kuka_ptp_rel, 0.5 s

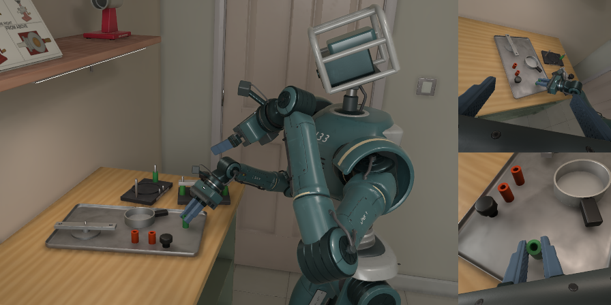R joints -6 30 -7 130 -152 68 5, 437 -211 39, 68 27 -69, 37 -93 0, 19. L joints 74 52 -23 133 -83 83 43, 357 116 409, 48 -69 -54, -69 -68 27, 110. Torso joints 465. Base. Camera 542 1145 737, -16 -93 -33, -99 16 4

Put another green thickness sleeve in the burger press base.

R: PTP_REL {A1 8.26, A2 -0.99, A3 2.54, A4 1.33, A5 -3.13, A6 11.22, A7 8.07}
R: GRIP(15.4)
